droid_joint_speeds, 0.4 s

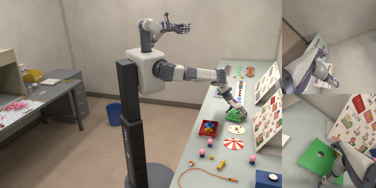R joints 77 20 -123 60 -121 70 -54, 648 -272 22, 1 -3 -100, 41 -91 3, 96, tips 15 -28 113, 21 119 116, 4 119 117, -13 120 114, -28 116 93. L joints 87 49 -44 130 -140 96 -15, 541 184 662, 82 -57 3, -54 -76 36, 96, tips 15 12 123, 21 -106 124, 4 -106 125, -13 -107 122, -28 -104 102. Torso joints 792. Base. Camera -666 -1398 990, 38 82 -42, 89 -45 -8

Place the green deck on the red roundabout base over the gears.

[-0.01, -0.01, 0.00, -0.02, 0.00, -0.01, -0.01, 0.00, 0.000, 0.001, 0.000, 0.000, -0.010, 0.005, 0.000, -0.007, 0.002, 0.000, -0.017, 0.012, -0.002, -0.015, 0.012, 0.00, 0.00, 0.00, 0.00, 0.00, 0.00, 0.00, 0.00, 0.000, 0.000, 0.000, 0.000, 0.000, 0.000, 0.000, 0.000, 0.000, 0.000, 0.000, 0.000, 0.000, 0.000, 0.000, 0.000, 0.000, 0.000, 0.000]
